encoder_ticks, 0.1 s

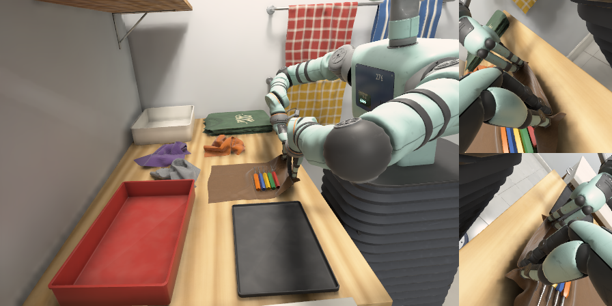R joints 48 69 -58 136 93 -59 -3, 318 -124 835, 0 0 -100, 2 100 0, 0, tips 13 34 105, 19 41 105, 5 42 106. L joints 81 48 -88 127 75 -46 25, 322 -1 833, 0 0 -100, 1 100 0, 0, tips 11 -33 106, 19 -42 105, 4 -43 106. Torso joints 209. Base. Camera 551 714 1258, -4 -90 -43, -100 7 -5
2595,2838,1390,3591,3104,1382,2014,0,13,34,105,19,41,105,5,42,106,2971,2598,1041,3499,2897,1519,2329,0,11,-33,106,19,-42,105,4,-43,106,209,0,0,2048

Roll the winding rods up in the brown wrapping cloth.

2599,2838,1391,3588,3111,1381,2012,0,16,64,90,15,22,95,4,31,100,2975,2601,1041,3493,2912,1528,2315,0,16,-66,91,15,-22,94,4,-32,100,209,0,0,2048
